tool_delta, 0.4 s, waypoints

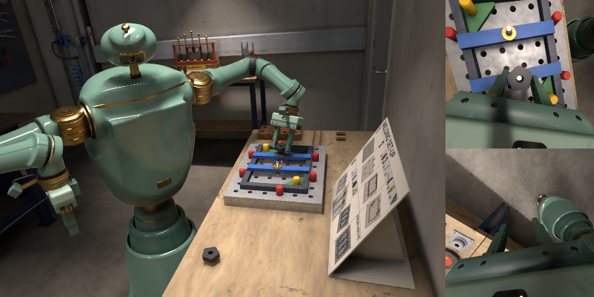R -439 502 708, 1 100 -1, -60 1 80, 50. L 165 568 1190, -28 91 -30, -76 -2 65, 47. Base. Camera 674, -4 42 91, 99 10 0

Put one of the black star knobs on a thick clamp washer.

R500500500 L500500500500500500515 B500500500
